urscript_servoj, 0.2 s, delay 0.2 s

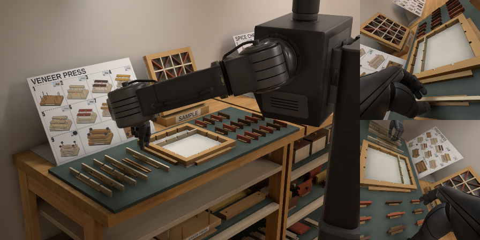R joints -38 61 39 118 83 -63 -24, 379 -413 163, 0 0 -100, 87 50 0, 81, tips 13 -11 103, 20 89 104, 5 90 105, -9 33 56, -18 32 50. L joints 71 30 -94 84 89 -40 -23, 528 24 75, -1 0 -100, -31 95 0, 12, tips 12 -27 105, 20 -52 106, 5 -52 105, -8 -34 56, -18 -33 50. Torso joints 830. Base. Camera -320 1216 705, 48 -80 -35, -86 -51 0
servoj([-0.6677, 1.0733, 0.6723, 2.0592, 1.4512, -1.0935, -0.4162]) # right
rq_move(0) # right
set_thumb([0.013, -0.011, 0.103]) # right
set_index([0.020, 0.089, 0.104]) # right
set_middle([0.005, 0.090, 0.105]) # right
set_ring([-0.009, 0.033, 0.056]) # right
set_little([-0.018, 0.032, 0.050]) # right
servoj([1.2313, 0.5286, -1.6367, 1.4738, 1.5485, -0.7024, -0.4007]) # left
rq_move(216) # left
set_thumb([0.012, -0.027, 0.105]) # left
set_index([0.020, -0.052, 0.106]) # left
set_middle([0.005, -0.052, 0.105]) # left
set_ring([-0.008, -0.034, 0.056]) # left
set_little([-0.018, -0.033, 0.050]) # left
set_torso([0.830])
set_base([0.000, 0.000, 0.0000])

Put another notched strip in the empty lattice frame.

servoj([-0.6675, 1.0737, 0.6717, 2.0583, 1.4510, -1.0930, -0.4167]) # right
set_thumb([0.013, -0.010, 0.103]) # right
set_index([0.019, 0.089, 0.104]) # right
set_ring([-0.009, 0.034, 0.056]) # right
set_little([-0.017, 0.032, 0.050]) # right
servoj([1.1486, 0.6248, -1.4867, 1.2944, 1.8954, -0.9877, -1.1748]) # left
set_ring([-0.008, -0.034, 0.055]) # left
set_base([0.000, 0.000, -0.0003])
